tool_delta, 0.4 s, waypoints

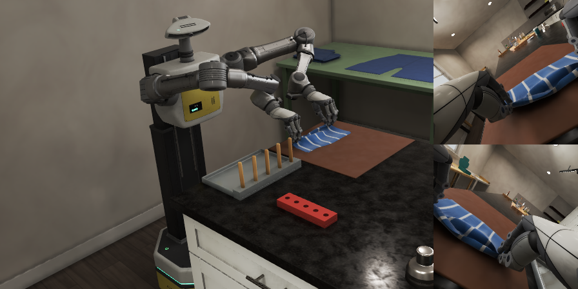R 238 841 1897, 23 94 -27, 62 -35 -70, 0, tips 16 35 134, 25 49 134, 7 52 135, -11 52 132. L 390 841 2032, 23 94 -26, -63 35 70, 1, tips 17 -44 134, 24 -60 135, 7 -62 135, -12 -55 131. Base. Camera 1791, -4 40 91, 99 11 0

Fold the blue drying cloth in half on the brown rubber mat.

R500489503501500500517t499496500i500517502m500518501r500516500 L500512504501500501519t498512501i500490500m500492500r500488500 B500500500
